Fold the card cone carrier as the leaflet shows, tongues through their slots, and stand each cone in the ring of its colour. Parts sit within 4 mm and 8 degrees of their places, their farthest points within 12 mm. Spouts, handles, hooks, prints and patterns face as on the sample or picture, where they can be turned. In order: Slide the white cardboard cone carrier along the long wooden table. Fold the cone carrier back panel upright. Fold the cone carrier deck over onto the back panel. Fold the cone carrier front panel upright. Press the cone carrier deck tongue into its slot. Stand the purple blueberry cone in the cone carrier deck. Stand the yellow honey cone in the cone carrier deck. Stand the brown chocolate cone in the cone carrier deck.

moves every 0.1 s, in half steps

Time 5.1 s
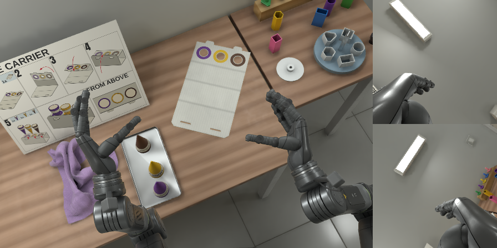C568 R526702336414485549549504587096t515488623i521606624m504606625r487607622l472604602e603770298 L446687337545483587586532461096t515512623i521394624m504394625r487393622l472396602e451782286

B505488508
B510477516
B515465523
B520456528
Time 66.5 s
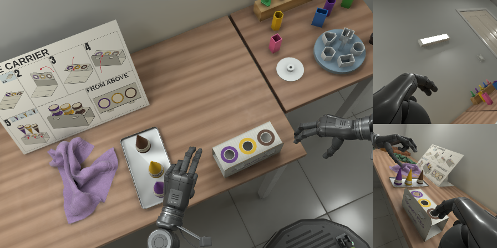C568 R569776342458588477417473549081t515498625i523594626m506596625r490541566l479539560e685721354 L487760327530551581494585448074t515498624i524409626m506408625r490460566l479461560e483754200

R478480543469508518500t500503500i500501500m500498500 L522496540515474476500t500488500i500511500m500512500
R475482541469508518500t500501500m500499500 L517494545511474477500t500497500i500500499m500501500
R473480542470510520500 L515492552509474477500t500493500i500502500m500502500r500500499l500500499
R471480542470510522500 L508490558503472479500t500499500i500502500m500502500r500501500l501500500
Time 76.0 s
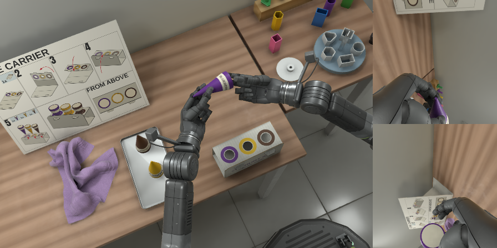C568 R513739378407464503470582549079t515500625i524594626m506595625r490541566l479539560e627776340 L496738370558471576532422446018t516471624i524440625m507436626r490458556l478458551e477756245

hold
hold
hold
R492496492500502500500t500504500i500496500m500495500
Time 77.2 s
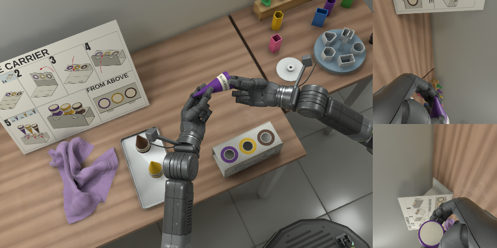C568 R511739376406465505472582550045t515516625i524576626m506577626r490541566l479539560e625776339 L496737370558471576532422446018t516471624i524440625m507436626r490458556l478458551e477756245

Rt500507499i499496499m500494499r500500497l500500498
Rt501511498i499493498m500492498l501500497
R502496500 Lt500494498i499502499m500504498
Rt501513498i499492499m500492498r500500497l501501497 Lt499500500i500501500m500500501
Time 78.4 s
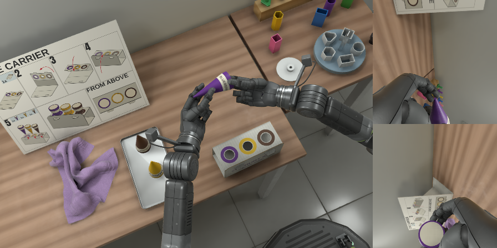C568 R511738376406465504472582550043t515516624i523575626m506574625r490540558l479540552e624776339 L496738370558471576532422446048t515485625i524422625m507422626r490460560l479460555e477756245

Ll500500503
Lr500500504l500500502
Rr500501499 Lr500500502
Lr500500502
Lr500500502l500500501
Rr500502499 L501498498
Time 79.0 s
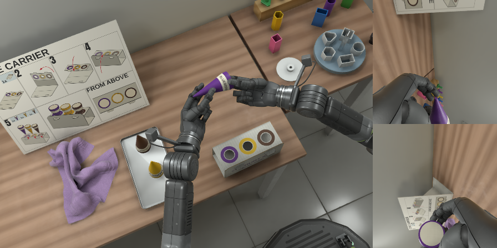C568 R511738376406465504472582550043t515516624i523575626m506574626r490542556l478541551e624776339 L496737370558471576532422446050t515486625i524421625m507420626r490460566l478460558e477756245

L500498498
L499496496l501501501
L497496497
L494496493
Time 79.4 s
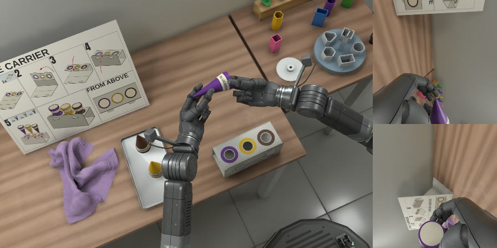C568 R511738376406465504472582550043t515516624i523575626m506574626r490543556l478541551e624776339 L495737369558471576532422446050t515486625i524421625m507420626r490460566l479461559e477756245

R515492502 L484500483
R537486509503498497500e530492521 L467506465
R543486508510494489500 L453514450497500505500
R531492492518490481500 L442520442495502514500
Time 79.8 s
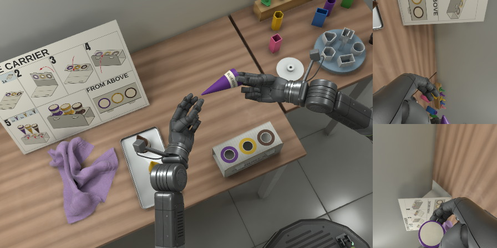C568 R517737378405470501475581553043t515516624i523575626m506574626r490543556l478541551e629775342 L487740362559474576534422447050t515486625i524421625m507420626r490460566l479461560e476755238

R513498476525488475500 L446522447493502522500
R503504470529488474500 L454526456489502530500
R499504469527488475500 L465528465486502534500
R498504467526488473500 L470528470486502536500
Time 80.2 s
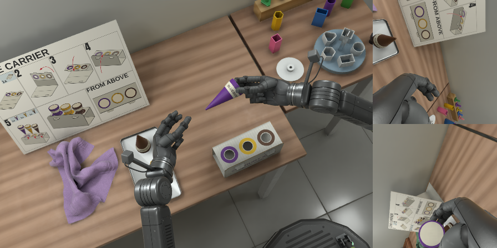C568 R517739371401489488484574566043t515516624i523575626m506574626r490543556l478541551e632769346 L477747353564493577549427453050t515486625i524421625m507420626r490460566l479461560e475752230

R499504469526488473500 L472528470486502536500
R501504469526488473500e498462517 L471528468486502536500
R500504467526488473500e498460517 L472526470486502536500
R498502467526486473500 L472528470486502536500
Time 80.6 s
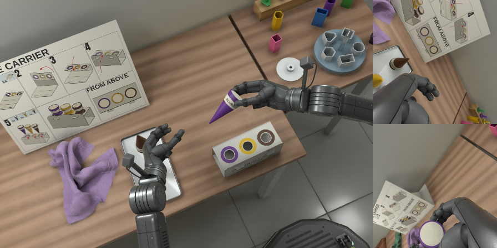C568 R516741364403512480491562578043t515516624i523575626m506574626r490543556l478541551e632762350 L471754347563517575566438458050t515486625i524421625m507420626r490460566l479461560e475748225

R496504468526486473500 L474528469486502536500
R496504468527488475500 L474528469486502536500
R498504466527488475500 L472528470486502536500
R498504466526488473500 L474528469484502537500
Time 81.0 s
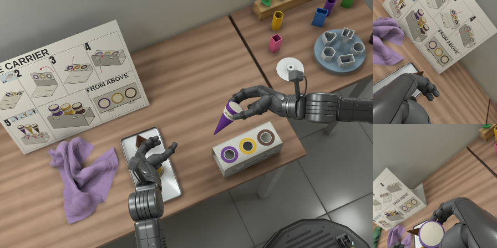C568 R515744358409534476494547588043t515516624i523575626m506574626r490543556l478541551e629755352 L464762341557541571580453463050t515486625i524421625m507420626r490460566l479461560e475745221

R498504466526488473500 L474528469484502537500
R496504466526488473500 L474526471486502536500
R496504466526488473500e475456500 L474528471486502536500
R496504466526488473500e475454498 L476528471486502536500
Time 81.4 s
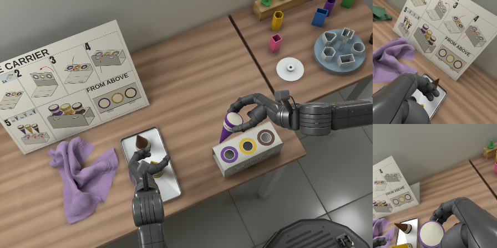C568 R514746351420556477494531595043t515516624i523575626m506574626r490543556l478541551e625747352 L458769334545561565589472465050t515486625i524421625m507420626r490460566l479461560e475742217

R498504466526486473500 L474530471486502536500
R498506466526486473500 L474530469486502536500
R496514466526488473500 L476530471486502536500
R495526470527488475500e475456492 L476528471486502536500
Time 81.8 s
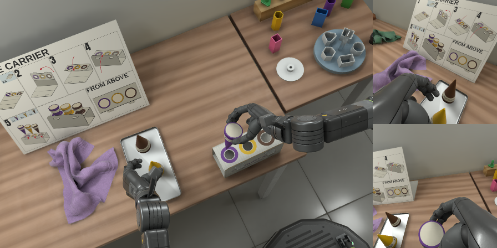C568 R513749344435574482489514598043t515516624i523575626m506574626r490543556l478541551e619739351 L451776328527577558594492466050t515486625i524421625m507420626r490460566l479461560e475740214

R496544476525488475500e484448496 L482524478489502530500
R499564488521490478500e493452498 L491510488
R501558496515494486500e493470496
R504530499e495486497
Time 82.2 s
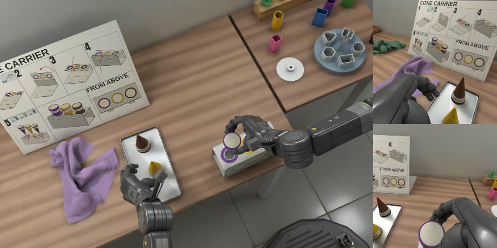C568 R513761342446583490485502599043t515516624i523575626m506574626r490543556l478541551e617730350 L449779326520581555594500465050t515486625i524421625m507420626r490460566l479461560e476739212

hold
hold
hold
hold
hold
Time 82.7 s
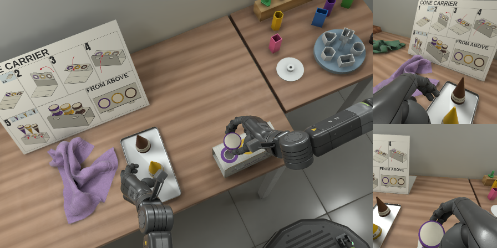C568 R513761342446583490485502599043t515516624i523575626m506574626r490543556l478541551e617730350 L449779326520581555594500465050t515486625i524421625m507420626r490460566l479461560e476739213

R500518498498500500500e498500499 L509520512
R499538496e498508499 L513542526
R500548498 L516552531
R502544500 L514544530
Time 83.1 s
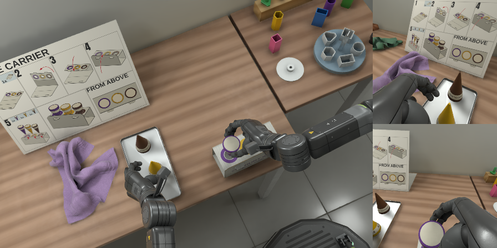C568 R513768342446583489485503599043t515516624i523575626m506574626r490543556l478541551e617732350 L451786330520581555594500465050t515486625i524421625m507420626r490460566l479461560e475744217

R504544499 L513538528
R504540499 L512532524
R503534497 L509518512
R503528497 L505506505
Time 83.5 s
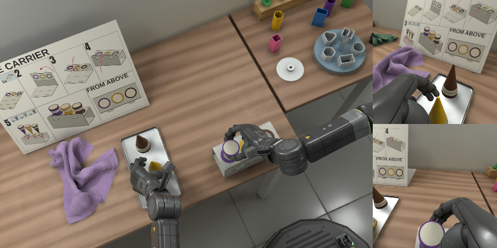C568 R513777342446583489485503599043t515516624i523575626m506574626r490543556l478541551e617737350 L453793335520581555594500465050t515486625i524421625m507420626r490460566l479461560e476750221

R502520500
R502514500e498502499
R504508499 Le498492500
R504500499
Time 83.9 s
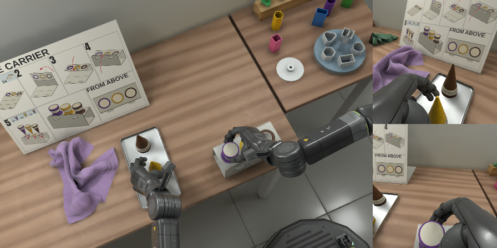C568 R513781342446583489485503599043t515516624i523575626m506574626r490543556l478541551e617738350 L453793335520581555594500465050t515486625i524421625m507420626r490460566l479461560e475749221

hold
hold
Rt501510499i500495499m500495498 Lt500497500i500503500m500503500
Rt500503500i500498500m500498500 Lt500491500i500508500m500509500
Rt500499500i500501500m500501500 Lt500488500i500512500m500513500
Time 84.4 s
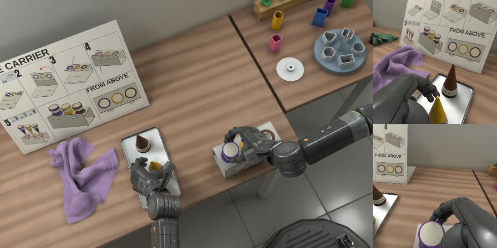C568 R513781342446583489485503599044t515515624i524575626m506574626r490543556l478541551e617738350 L453793335520581555594500465041t515481625i524426625m507426626r490460566l479461560e475749221

Rt500499500i500502500m500502500 Lt500488500i500512500m500513500
Rt500498500i500502500m500502500 Lt500488500i500512500m500513500
Rt500498500i500502500m500503500 Lt500490500i500505500m500506500
Rt500495500i500506500m500507500r500499501l500499501 Lt500501499i500506500m499501499
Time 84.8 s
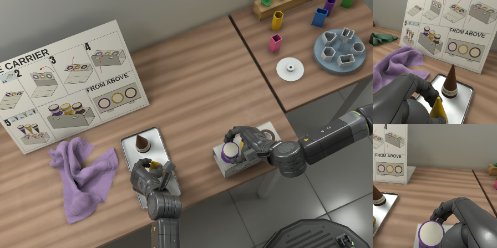C568 R513781342446583489485503599049t515513624i524577626m506577626r490543556l478541551e617738350 L453793335520581555594500465021t515472626i524437626m507435627r490460566l479461560e475749221

Rt500490500i500511500m500512500r500499502l501498503 Lt500496498i499501499m499504497r500500499
Rt500486500i500515500m500515500r500498506l500498505 Lt501491497i499503499m499507497r500500497l500499498
Rt500490500i500512500m500512500r500499504 Lt501486496i499504498m500508497l500500497
Rr500498506 Lm500507498r500500497l501500497
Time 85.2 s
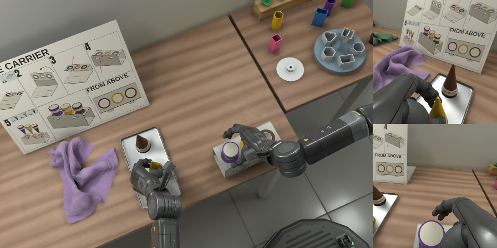C568 R513781342446583489485503599078t515500625i524593626m506593626r490541561l478539555e617738350 L453793335520581555594500465019t515472624i524439625m506436625r490460564l479461557e475749221

Rr500499505l500501503 Lr500500497l501500498
R502492500 L501492498t500490498i499503499r500500497l501499498
R502468500l501501503 L501468498t500492498i499502499m500506498r500500497l500500498
R502442500498500500500r500500501 L502438500501500498500r500500497l500500498
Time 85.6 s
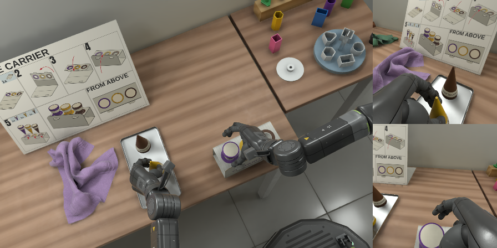C568 R513777342446583489485503599080t515499624i524594626m506594626r490540565l478540558e617738350 L452790335520581555594500466019t515472624i523439625m507436626r490460561l479460555e475748221

R506430509492504508500l500500501 L502412500505498486500l500500498
R511436520485506516500l500499501e526484514 L501402498511498477500r500499497l500499498
R515452529479510522500 L504406501513498470500t500490498m499507498l500499498
R514468532477510524500 L510418506514498466500t500489497i500504499
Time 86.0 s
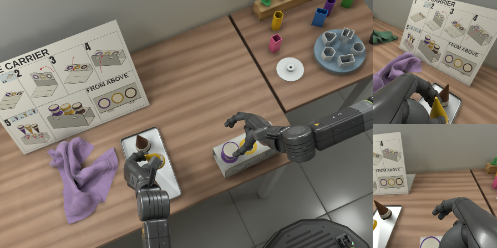C568 R514765346436575483489513599080t515499624i524594626m506594626r490540566l478539560e622734352 L453771335533572561593486466019t515472624i523439625m506436626r491459558l479459552e475743220

R514478532475512525500 L520434516514498464500t500488497m499508497r499499499l500499499
R514478534475512525500 L530450523516498463500l500499499
R514478532475512525500 L540462529516498465500r499499499
R514480532476510527500 L545468532516498465500r500499499
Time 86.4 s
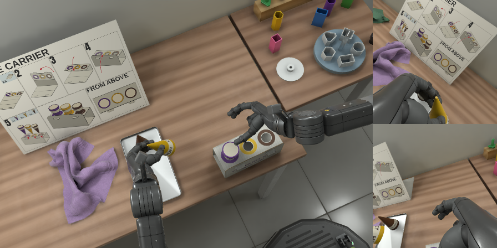C568 R516761353423559477493529595080t515499624i524594626m506594626r490540566l478539560e630740355 L460761341548555568588466465019t515472624i524439625m506436626r490458557l478458551e474744223

R514480530474510527500e532526506 L547470534514498464500
R514480532474512527500 L548470536514496464500
R512480532475512525500 L548470536514496466500
R512480530475512525500 L548472536516498465500
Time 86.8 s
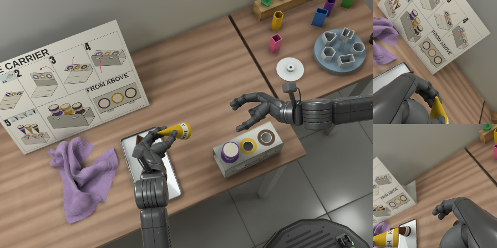C568 R517756360412539474494545589080t515499624i524594626m506594626r490540566l478539560e637746356 L470755349558534574577449463019t515472624i524439625m506436626r490458556l478458551e474747228

R514480530475510525500 L548472536516498465500
R514480530476510527500 L547472534514498466500
R514480530476512527500 L549472533514498466500e502514524
R511480528475512525500e516524498 L550472535514498464500e504514524
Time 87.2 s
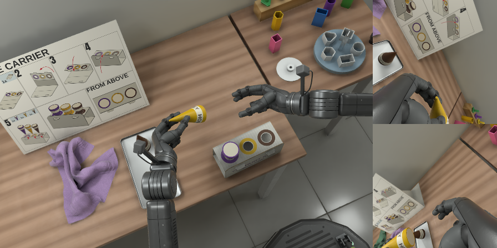C568 R519752366404517477491559580080t515499624i524594626m506594626r490540566l478539560e641753356 L479749356562510577563435458019t515472624i524439625m506436626r490458556l478458551e475751233

R511480528475512525500e514522497 L550472535516496463500t499488497m500508497r500499499
R512478530476512527500 L548470536516496465500
R511482528475512525500 L550472535514496466500
R511480528475510525500 L550472535514498466500
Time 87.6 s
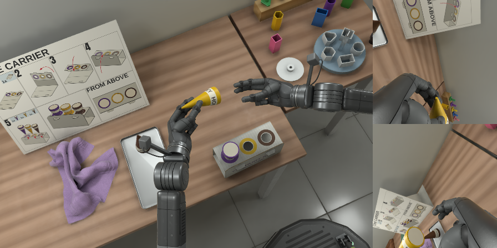C568 R521747373401497484486571569080t515499624i524594626m506594626r490540566l478539560e644758355 L489742364560486579546425452019t514472624i524439625m506436626r490457556l478458551e476755239

R511480526476510527500e501538485 L552472535514498466500
R511480528476512527500e492548477 L547474534515498468500
R511480526475512525500e483554471 L532482521509498479500
R508478525475512525500e476550471 L514492507
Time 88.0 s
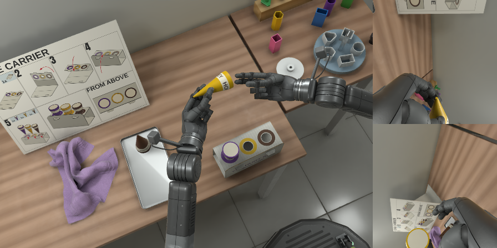C568 R523743379403477494478579557080t515499624i524594626m506594626r490540566l478539560e643767351 L496738370555469578532422446019t514472624i524439625m506436626r490457556l478458551e478760245

R495480520477512524500e469538473
R480480511479510524500 L501496498500500500500
R463484493487506515500
R453490479
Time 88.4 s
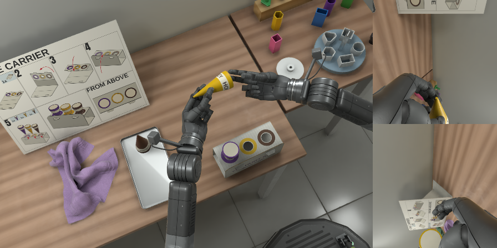C568 R517739380407464503470582549080t515499624i524594626m506594626r490540566l478539560e635773345 L496737370555469578532422446019t514472624i524439625m506436626r490457556l478458551e478760245

R469492481 L504498499
R489496490
hold
R504498499498500500500
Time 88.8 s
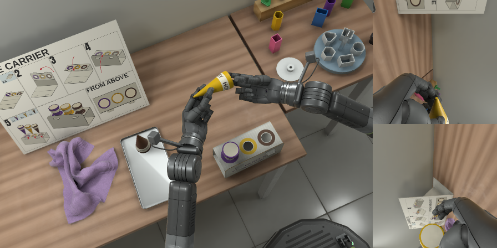C568 R514739379407464503470582549080t515499624i524594626m506594626r490540566l478539560e631773344 L496738370555469578532422446019t514472624i524439625m506436626r490457556l478458551e478760245

hold
hold
hold
R492494492503500497500t500503500i500499500m500498500
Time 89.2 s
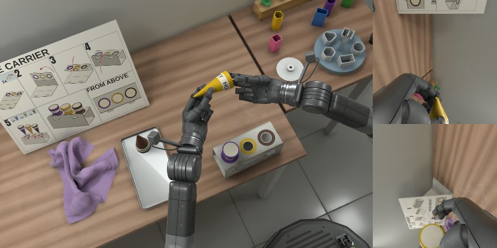C568 R514739379407464503470582548080t515499624i524594626m506594626r490540566l478539560e631773344 L496738370555469578532422446019t514472624i524439625m506436626r490457556l478458551e478760245

R484492485503498495500t500508500i500493500m500492500
R486492485503498495500t500512500i500490500m500489500
Rt500512500i500490500m500488500
Rt500511500i500490500m500488500
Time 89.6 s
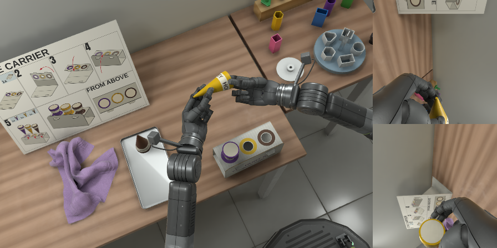C568 R511738376406467502472582550056t516511625i524584626m506582626r490540566l478539560e628771344 L496738370555469578532422446019t514472624i524439625m506436626r490457556l478458551e478760245

Rt499510500i500489500m500488500
Rt499509500i500489500m500494500
Rt500498500i500500499m500499500
Rt501503499i499500499m500498498r500500499l500500499
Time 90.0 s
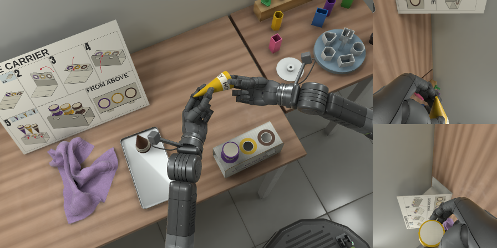C568 R511738377406467502472582550046t515516625i524577626m506576626r490540566l478539560e628771344 L496737370555469578532422446019t514472624i524439625m506436626r490457556l478458551e478760245

Rt501508499i499498499m500496498r500500497l501500497
Rt501510498i499495499m500495498
Rt500511498i500492499m500492498r500500497 Lt500494499i500501500m500504499
Rr500500497l501500498 L501498498t500499500i500499500m500501500
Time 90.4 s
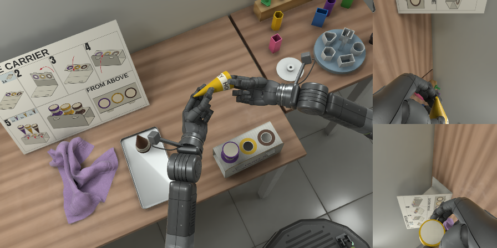C568 R511738376406467502472582550043t515518624i524577625m506575625r490540563l479539557e628771344 L496738370555469578532422446020t514472624i524439625m506436626r490457556l478458551e479760245

Rm500492499l500500498 Lt500501500m500499500
Rr500500497l500500498 Lt500501500i500498500m500498500
Rt501511499r500500497l500500498 Lt500502500i500498500m500498500
Lt500502500i500497500m500497500
Rr499501497l500501498 Lt500508499i500491500m500491499r500501504l500501503
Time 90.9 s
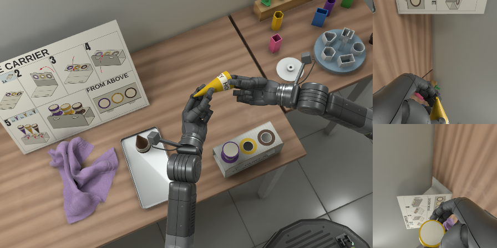C568 R511738376406467502472582550043t515517624i524576625m506574625r491540559l479539554e628771344 L496738370555469578532422446025t514475625i524436625m506433626r490457556l478458551e478760245

Lt501512499i500485500m500487499r500501503
Lt501510500i500487501r500502507l501502506
Rt502512498r500501499l500501499 Lr500501504
Li500497500l500500503
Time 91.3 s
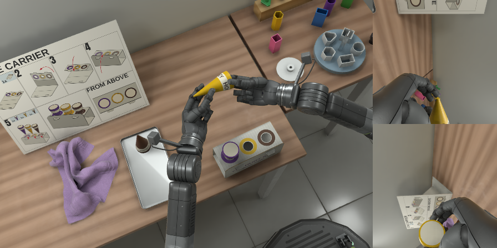C568 R511738376406467502472582550043t515517624i524576625m506574625r490541557l478541552e628771344 L496738370555469578532422446049t515486624i524422626m506421625r490459562l479461556e478760245

Lr500500502l500500502
Rr500501499l500501499 Lr500500502l500500502
hold
L502496500r500500502
hold
L501496498l500500501
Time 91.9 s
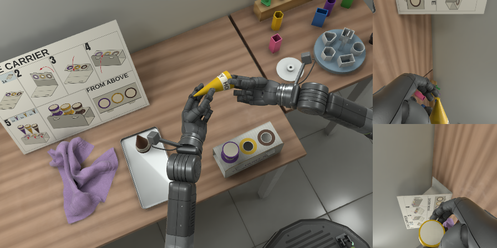C568 R511738376406467502472582550043t516517624i524576625m506574625r490542556l478542551e628771344 L496738370555469578532422446051t515486624i524421625m506420625r490459565l478461559e478760245

L499498496
L497498495
L495498495r500501501
R516494504 L484500483
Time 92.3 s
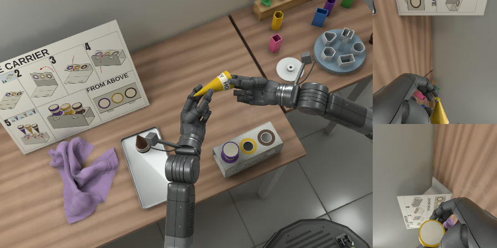C568 R511738376406467502472582550043t516517624i524576625m506574625r490542556l478542551e628771344 L495738369555469578532422446051t515486624i524421625m506420625r490459566l478461560e478760244

R538486511503498497500e531490519 L469506466
R548486509510496491500e544482526 L453514452499500504500
R538492495518492483500 L441520446497500511500
R524500482523488476500 L439524455493502520500
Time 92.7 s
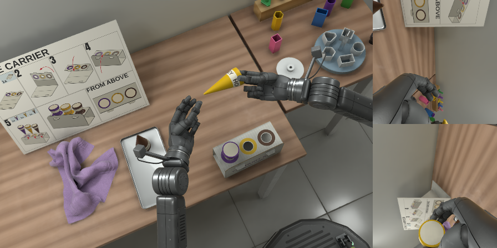C568 R518737377404473497476580554043t516517624i524576625m506574625r490542556l478542551e635768348 L486741361555472578535422447051t515486624i524421625m506420625r490460566l478461560e477758235

R515504476526488473500 L445528470489502530500
R512504474528488472500 L453530485488502534500
R512506474528488472500 L458528490486502536500
R512504474526488473500 L462528487486502536500
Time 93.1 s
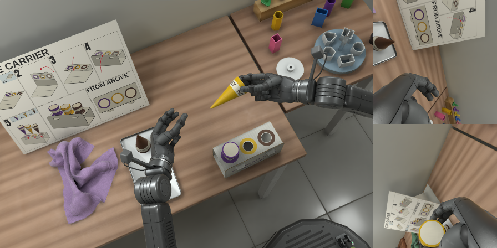C568 R520739372401494486486572568043t516517624i524576625m506574625r490542556l478542551e639762352 L475748356561492579551428453051t515486624i524421625m506420625r490460566l478461560e476756232

R512504472527488475500e508462517 L462528487487502538500
R510504473527486475500t500512498r500501500 L460528487486500536500
R510504473526486473500 L460528487488500536500
R510504473526488473500 L460528487488502536500
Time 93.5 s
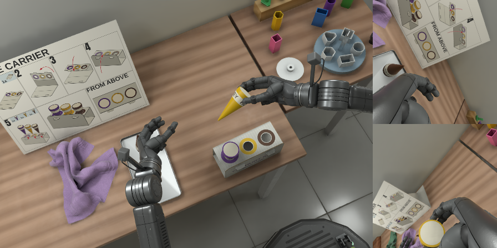C568 R522741366404516477491560579043t515517624i524576625m506574625r490543556l478542551e640754355 L466756354561515578568440459051t515486624i524421625m506420625r490460566l478461560e476753232

R510504473527488475500 L462530489486502536500
R509504471527488475500 L462528489486502536500
R511504470526488473500 L462528489486500536500
R509504471526488473500 L462528489486500536500
